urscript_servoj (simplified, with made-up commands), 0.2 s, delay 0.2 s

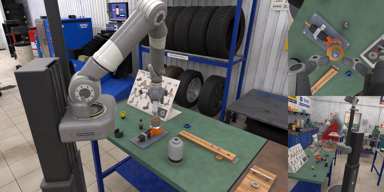R joints -7 41 41 121 -57 41 -6, 389 314 148, -2 2 -100, 22 97 1, 33, tips 0 -29 158, 30 123 158, 0 27 160, -30 125 157. Torso joints 919. Base. Camera 229 -784 752, 8 91 -40, 100 -9 -2
servoj([-0.1292, 0.7197, 0.7234, 2.1033, -0.9876, 0.7170, -0.1126])
rq_move(200)
set_thumb([0.000, -0.029, 0.158])
set_index([0.030, 0.123, 0.158])
set_middle([0.000, 0.027, 0.160])
set_ring([-0.030, 0.125, 0.157])
set_torso([0.919])
set_base([0.000, 0.000, 0.0000])

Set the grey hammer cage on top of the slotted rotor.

rq_move(8)
set_thumb([0.000, -0.090, 0.176])
set_index([0.030, 0.125, 0.157])
set_middle([0.000, 0.089, 0.178])
set_base([0.000, 0.000, 0.0001])
